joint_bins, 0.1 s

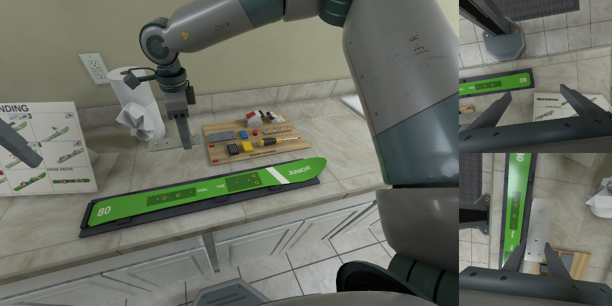R joints 122 11 -113 99 -60 71 -14, 548 19 175, 0 0 -100, 100 0 0, 47. L joints 123 67 -92 120 -64 108 -123, 438 375 274, 0 0 -100, 0 100 0, 128. Torso joints 712. Base. Head -14 46. Camera 133 -16 524, 67 -16 -72, -23 -97 0

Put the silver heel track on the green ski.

125 123 126 133 123 121 137 74 128 128 128 128 128 128 128 255 128 128 128 128 128 128
